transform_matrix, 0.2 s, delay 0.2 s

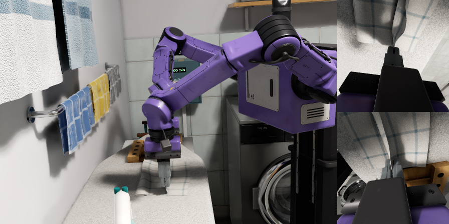R 469 -43 177, 0 0 -100, 92 -39 0, 6. L 548 171 181, -1 0 -100, -92 39 1, 2. Base. Camera 852 1120 612, -32 -92 -23, -94 34 -7
right matrix: 0.394 0.919 0.002 0.469 0.919 -0.394 0.005 -0.043 0.005 0.000 -1.000 0.177; gripper: 0.006
left matrix: -0.391 -0.920 -0.007 0.548 -0.920 0.391 -0.004 0.171 0.007 0.005 -1.000 0.181; gripper: 0.002
base: 0.000 0.000 0.000

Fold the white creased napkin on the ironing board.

right matrix: 0.394 0.919 0.001 0.466 0.919 -0.394 0.005 -0.043 0.006 -0.001 -1.000 0.166; gripper: 0.005
left matrix: -0.390 -0.921 -0.007 0.545 -0.921 0.390 -0.005 0.171 0.007 0.004 -1.000 0.168; gripper: 0.000
